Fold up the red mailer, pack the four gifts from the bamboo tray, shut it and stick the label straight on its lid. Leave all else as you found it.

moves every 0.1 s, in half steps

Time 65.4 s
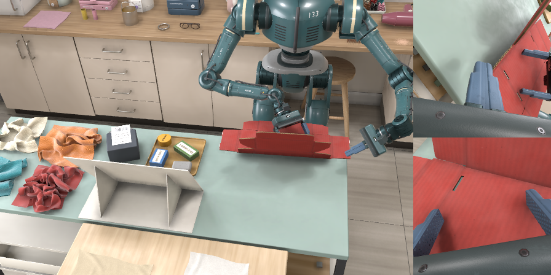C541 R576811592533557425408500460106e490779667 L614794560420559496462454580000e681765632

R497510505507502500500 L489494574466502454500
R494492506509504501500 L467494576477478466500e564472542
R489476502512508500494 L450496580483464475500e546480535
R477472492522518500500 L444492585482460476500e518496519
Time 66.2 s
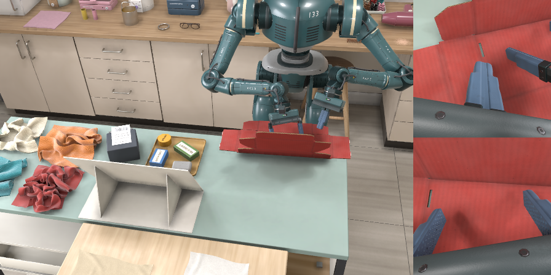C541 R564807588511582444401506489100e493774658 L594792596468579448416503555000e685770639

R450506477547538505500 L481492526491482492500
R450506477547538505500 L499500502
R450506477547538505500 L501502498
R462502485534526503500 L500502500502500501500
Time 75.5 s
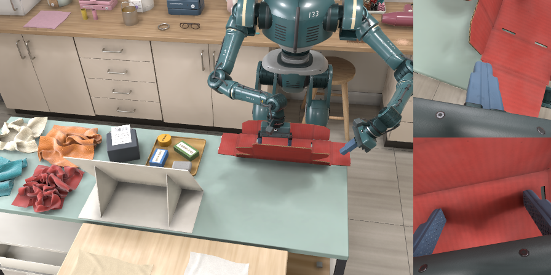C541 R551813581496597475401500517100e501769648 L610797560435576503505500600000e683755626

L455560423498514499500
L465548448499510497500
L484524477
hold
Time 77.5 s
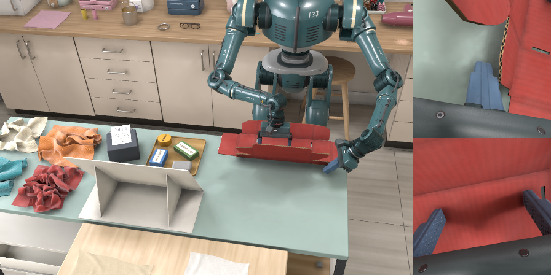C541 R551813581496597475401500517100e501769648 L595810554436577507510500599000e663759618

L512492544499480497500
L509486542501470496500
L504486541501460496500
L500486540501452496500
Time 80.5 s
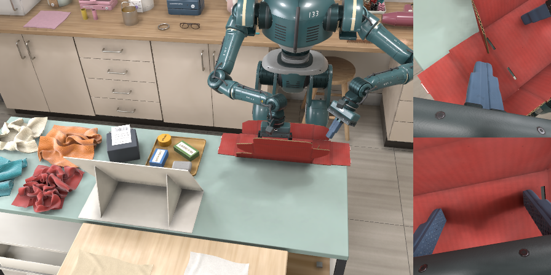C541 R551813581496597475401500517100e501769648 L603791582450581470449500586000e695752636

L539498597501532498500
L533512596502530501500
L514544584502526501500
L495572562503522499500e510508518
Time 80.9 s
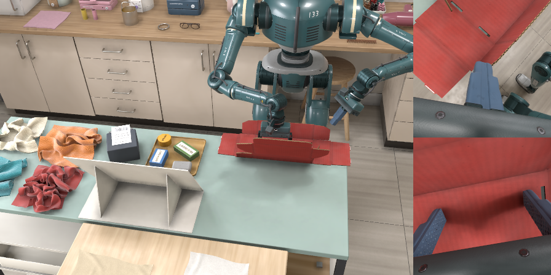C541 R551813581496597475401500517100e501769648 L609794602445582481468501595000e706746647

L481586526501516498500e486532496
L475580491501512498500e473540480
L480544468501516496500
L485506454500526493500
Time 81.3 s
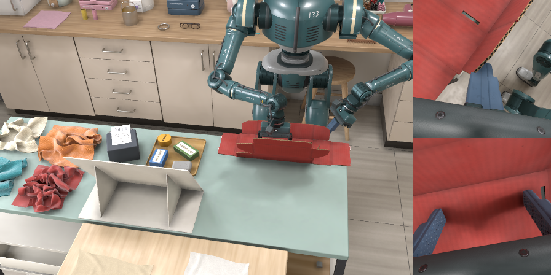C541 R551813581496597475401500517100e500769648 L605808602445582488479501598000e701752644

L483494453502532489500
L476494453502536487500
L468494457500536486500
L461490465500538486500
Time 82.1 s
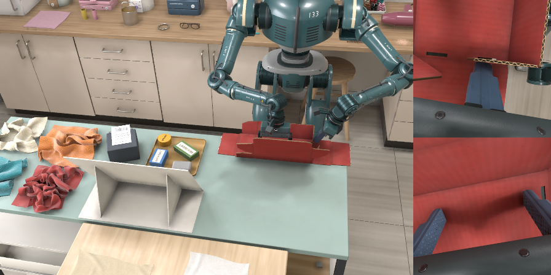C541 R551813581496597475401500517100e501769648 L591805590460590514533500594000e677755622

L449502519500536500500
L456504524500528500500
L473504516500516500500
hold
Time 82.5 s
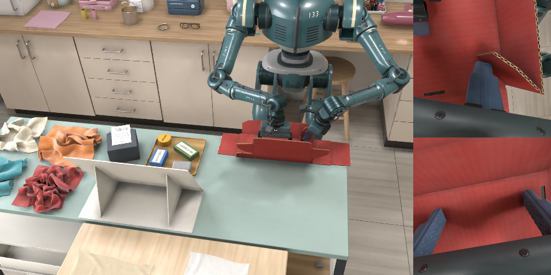C541 R551813581496597475401500517100e501769648 L582805594464591522552500586000e668757618

hold
hold
hold
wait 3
L507500497500496500500
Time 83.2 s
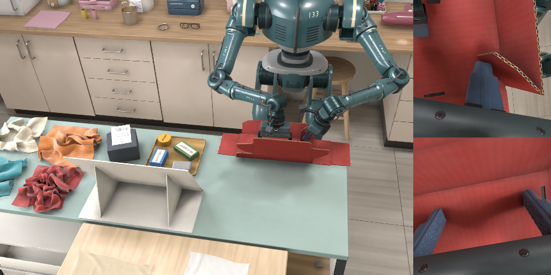C541 R551813581496597475401500517100e501769648 L582805594464591522552500586000e668757618

L538500482500472500500
L573498469500446500500
L585498479499424502500
L574498501497412505500e604480564
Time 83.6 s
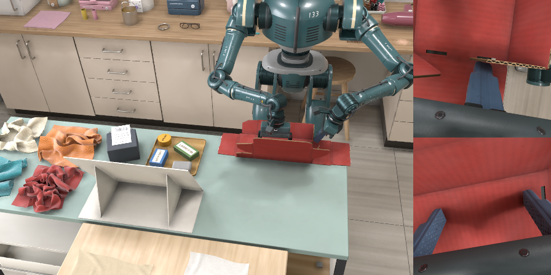C541 R551813581496597475401500517100e500769648 L595805590458590508519501598000e682755625

L566492512493408510500e599478572
L564486516490406515500
L558488521487410520500
L551494529483416522500
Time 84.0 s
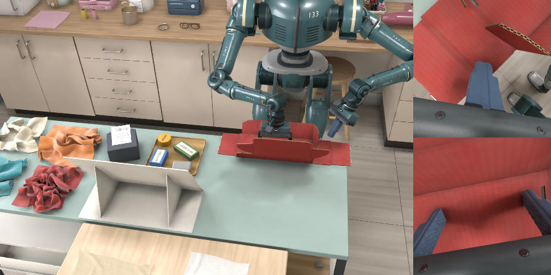C541 R551813581496597475401500517100e500769648 L608803594456585471454506589000e700751642

L546502532480422523500
L540506534479426522500
L532506528481440518500
L517502514488466511500
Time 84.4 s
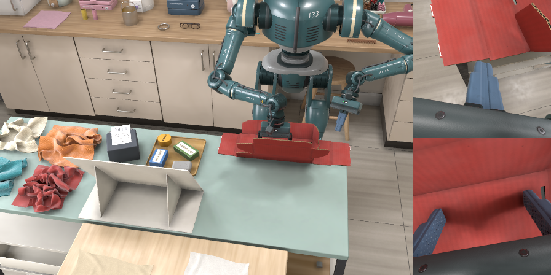C541 R551813581496597475401500517100e500769648 L617803602467572439416507554000e707753655

L506500502
hold
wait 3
L499500497
hold
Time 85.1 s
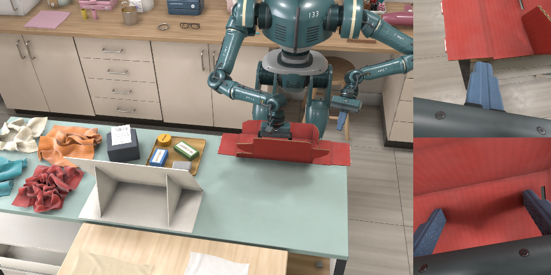C541 R551813581496597475401500517100e501769648 L618803602469571436413506549000e707754656

hold
hold
L503522495494486506500
L508544491488470511500
L510556492484464513500
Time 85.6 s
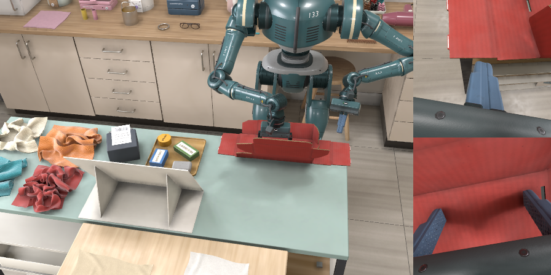C541 R551813581496597475401500517100e501769648 L619807601473567431408505540000e705759658

L508552491484464513500
L505548484488472511500
L501542477491482506500
L495526461496492502500
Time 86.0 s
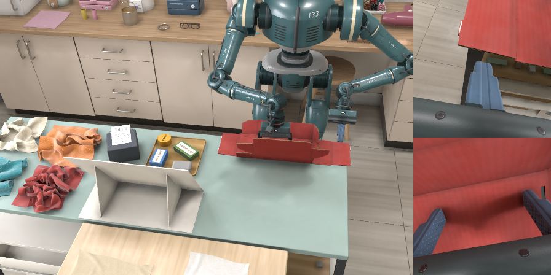C541 R551813581496597475401500517100e501769648 L620818598483558420402500521000e699770663

L490508453499496502500e481510478
L490476465
L489452488
L487438498504502498500
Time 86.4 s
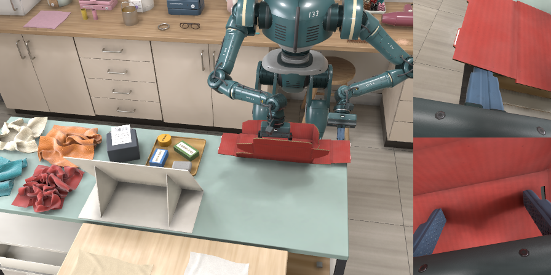C541 R551813581496597475401500517100e501769648 L618814592485557419402500519000e697771659

L478438500507502497500
L470442502509500497500
L462446506513500499500
L457452507514500497500
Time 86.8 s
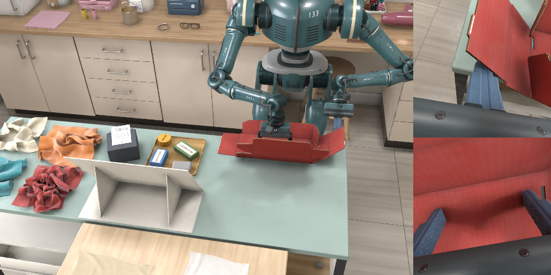C541 R551813581496597475401500517100e501769648 L613802593485563424402500519000e694772653

L451458509514500497500e445524452
L443466510514500497500e434526452
L439474513514500497500e424528455
L436484513512500496500e421528460
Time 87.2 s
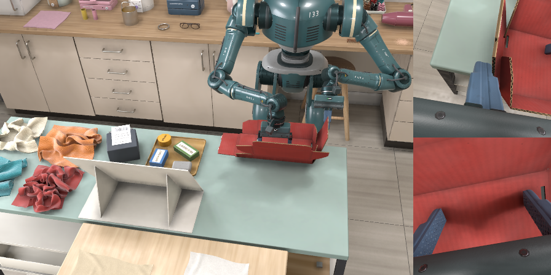C541 R551813581496597475401500517100e501769648 L603795595486569429402500519000e681777644

L439490513511500498500
L461496508508502498500
L484498502
hold
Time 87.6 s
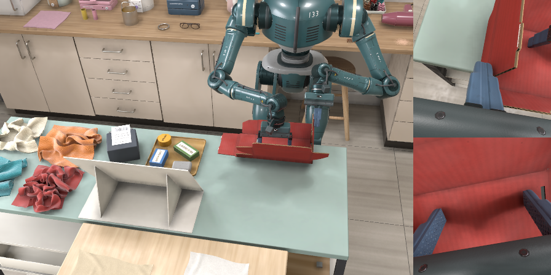C541 R551813581496597475401500517100e501769648 L594793597487574434402500519000e670780639

hold
hold
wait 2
L504500498
L527504492494500501500
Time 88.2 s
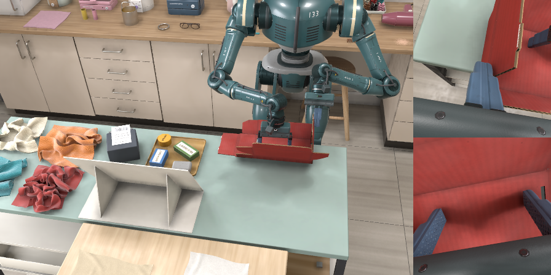C541 R551813581496597475401500517100e501769648 L594793597487574434402500520000e670780639

L552510486489500502500
L563518484488500504500
L561526483486500503500
L556534484486500503500
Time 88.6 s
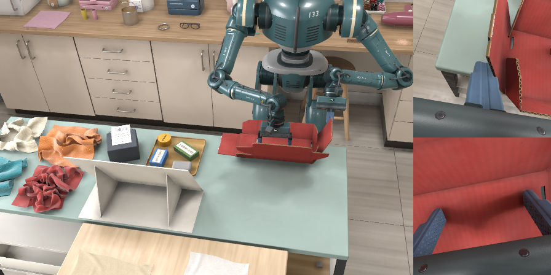C541 R551813581496597475401500517100e501769648 L607797594486567427402500519000e685775647

L550538485486500503500
L532526492
L511510498497500501500
hold
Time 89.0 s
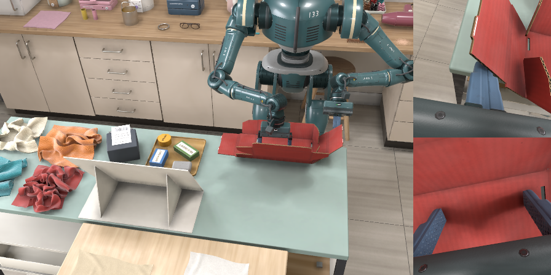C541 R551813581496597475401500517100e501769648 L613801593485563424402500519000e694772653

hold
R498466506503500499500 L506482523519496493540e493494478
R496414509503500499460 L510458547538494486540e481492459
R479380510496486499460 L501432539548498489540e465488436
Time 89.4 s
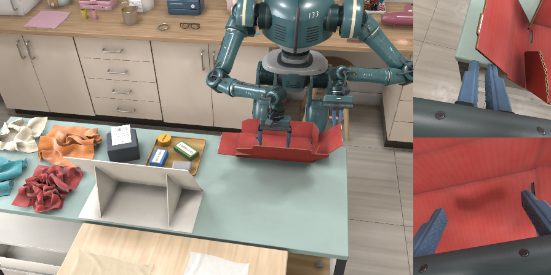C541 R550805582496597476401500517095e499766647 L614797597490573432401502517010e692771649

R458394520492468497460 L486422515550504492540e445486420
R435430526488450497460 L456438488547504495540e418482403
R421460532485436497460 L426462471539502492540e404468394
R416480536483430496460 L410486462526502493540e406454402
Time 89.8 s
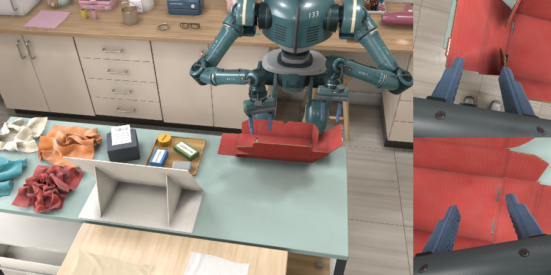C541 R538788587507595468401502484059e483760654 L605785596492591459402500519046e677766630

R417486532483430493460 L407500460517500497540e417446422
R417494520481432492460 L405510459513500499540e417456441
R417500506481432490460 L404512456511500498536e409474457
R417512488484432485500 L404516456511500498500
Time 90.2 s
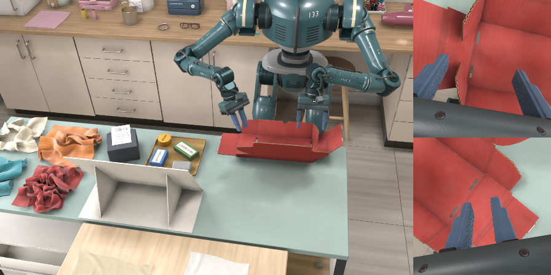C541 R519787591533588465425502434019e465756673 L583786586495595470402501519087e659758616

R418520472483434482500 L408520458510500499500
R433534453483440482500 L424540467507500500500
R449546440485446483500 L443560474506500499500
R474554435489456488500 L467572485
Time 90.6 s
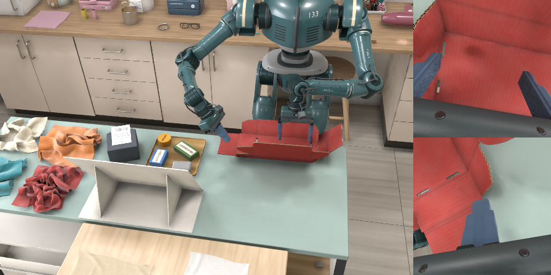C541 R505795581557579475459501409000e467757671 L569795579496597476402501519100e642758614

R493558433493470493500 L487576494
R507558435497478498500 L498574499
R508540455498484499500 L500550500
L499522502
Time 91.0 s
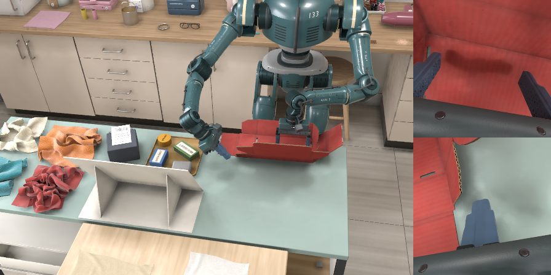C541 R506804570563576483473501404000e480758655 L568808579496597476402500519100e640763616

hold
R500500500
hold
hold
hold
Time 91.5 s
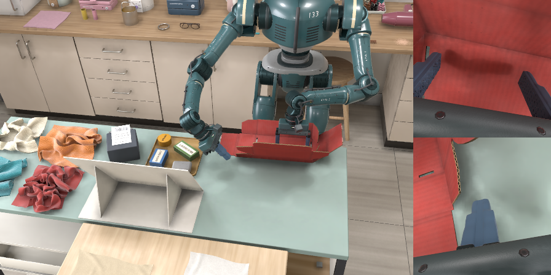C541 R506804570562576482473500404000e480758654 L568808579496597476402500519100e641764617

hold
R502500501 L502498501
hold
hold
hold
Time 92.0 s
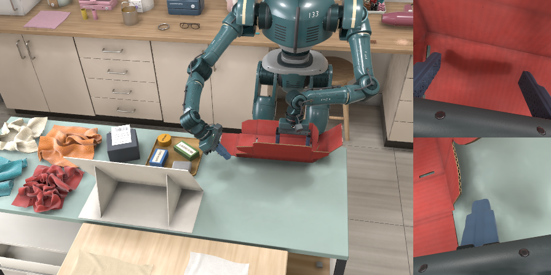C541 R506804570562576482473500404000e480758655 L568807579496597476402500519100e641764617

R517516497 L499514502
R534532496500498500500 L499528504
R547534495 L499534504
R547522495 L499530504502498501500
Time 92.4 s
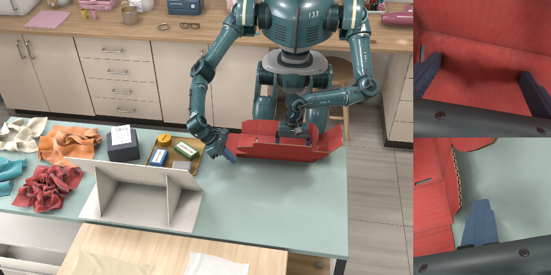C541 R512809569562576483473500404000e483761654 L568812580496597476402500519100e641765618

R534510513500502500500 L501520503
R519504534502506501500 Le500500500
R508496546502518504500
R507488543502530504500
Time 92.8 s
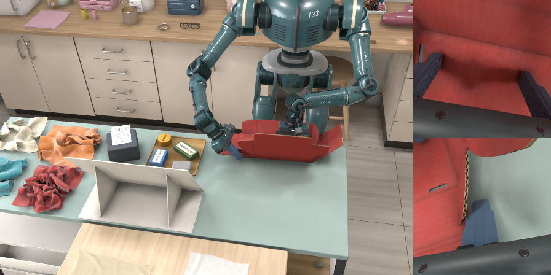C541 R517809576559578478465500406000e479764661 L568812580495597476402500519099e641765618

R511484541502540504500
R516484537502546504500
R522486536504552505500
R527490532505554503500
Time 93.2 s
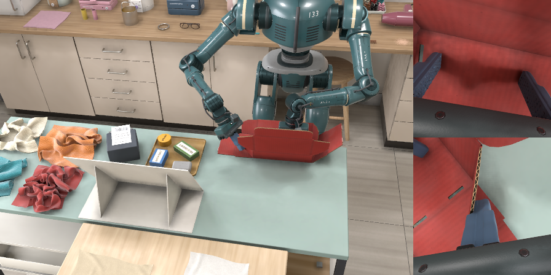C541 R520806584545580461435499424000e470765675 L568812580495597476402500519099e641765618

R533492526503554502500
R535494523504552501500
R539496516504548501500
R543496507503542499500
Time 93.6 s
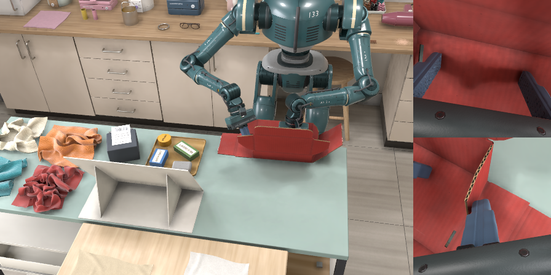C541 R528805589527582449412500452000e470768679 L568812580495597476402500519099e641765618

R545498496500532500500
R547500487500524500500e534522467
R546504480
R540504476501506498500
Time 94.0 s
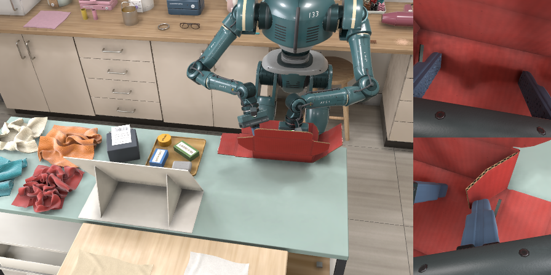C541 R538805586520582446406500466000e477773673 L568812580495597476402500519099e641765618

R524504482
R510502492500500500500
hold
hold
hold
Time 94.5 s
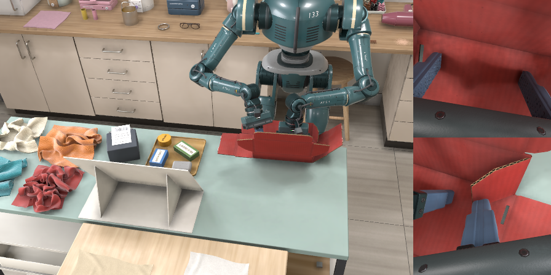C541 R540805585519582446406500466000e480774670 L568812580495597476402500519099e641765618

hold
hold
R493502500
R461500515502490501500
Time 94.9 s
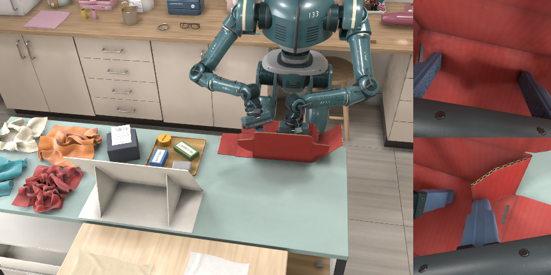C541 R540805585520582446406500466000e480774671 L568812580495597476402500519099e641765618

R426494528502482501500
R414480525500480500500
R425464515498478499500
R446444527500474500500
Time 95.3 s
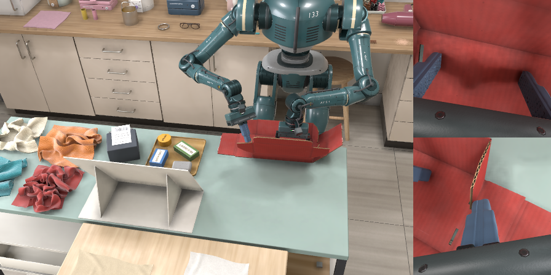C541 R524801590527582449412500453000e468766680 L568812580495597476402500519099e641765618

R467432550501468498500
R486450577501466498500
R497478596502466501500
R503500605502468501500
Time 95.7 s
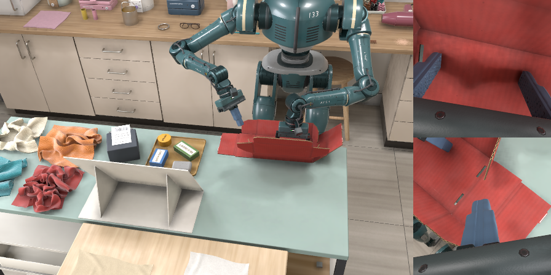C541 R519791605538582456425499434000e458755691 L568812580495597476402500519099e641765618

R508514604501470498500
R519542584501474498500
R528570559503478499500
R527586518503484499500
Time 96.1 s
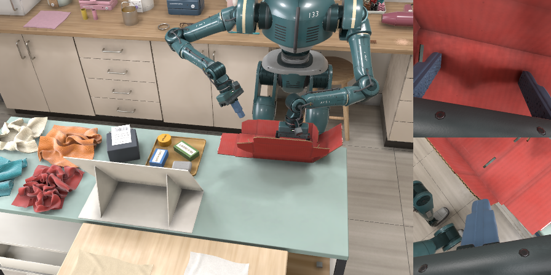C541 R523798622545582464439500421000e455749703 L568812580495597476402500519099e641765618

R520584484500488500500
R505550463502484504500 L501518503
R497508453504476508500
R497490450506470509500
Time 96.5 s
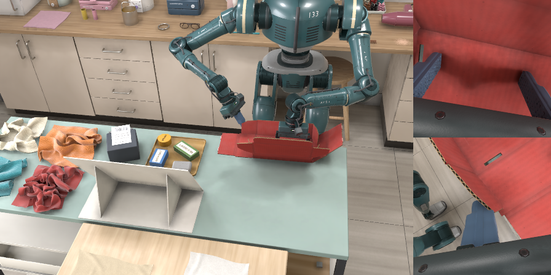C541 R525808618547583470447499415000e459758696 L568812580495597476402500519099e641765618

R502490449506466509500
R511490447504464512500
R519492450505462515500
R526492457504462512500
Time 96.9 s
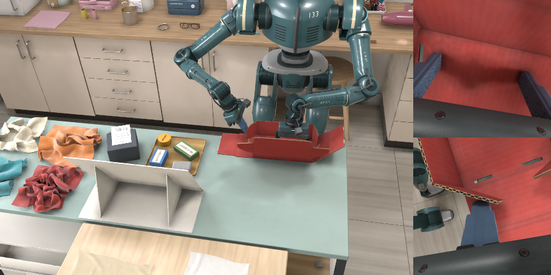C541 R527806607546588487474500403000e465762679 L568812580495597476402500519099e641765618

R535494465502462511500
R545496475500462507500
R551498484501460503500
R553502496500464500500
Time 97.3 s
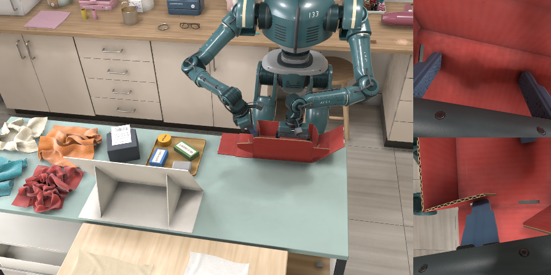C541 R536805602542591501503500400000e474763665 L568812580495597476402500519099e641765618

R550504504500470500500
R533504505500482500500
hold
R501502498
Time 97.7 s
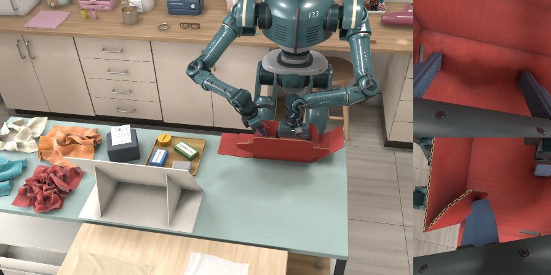C541 R543805603541591507517500402000e478764661 L568812580495597476402500519099e641765618

hold
hold
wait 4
R499504497
hold
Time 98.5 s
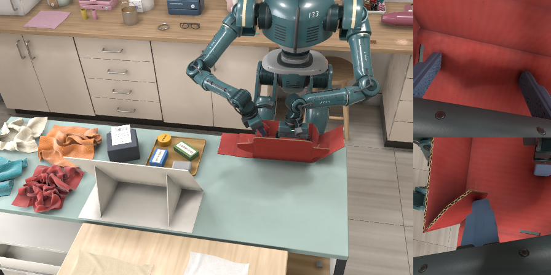C541 R543805602542591507517500401000e478764661 L568812580495597476402500519099e641765618

hold
hold
hold
R491502499500504500500
R455500499500528500500
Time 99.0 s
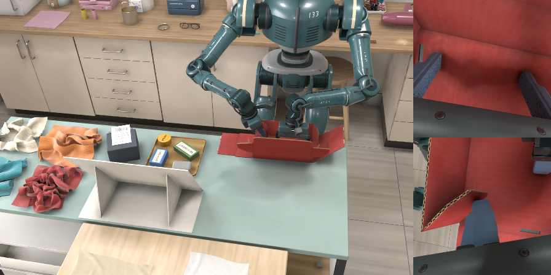C541 R542806602542591506514500401000e478764661 L568812580495597476402500519099e641765618

R420498502500554500500e443484565
R415498516498576499500
R433498530495588497500
R444492538490594493500
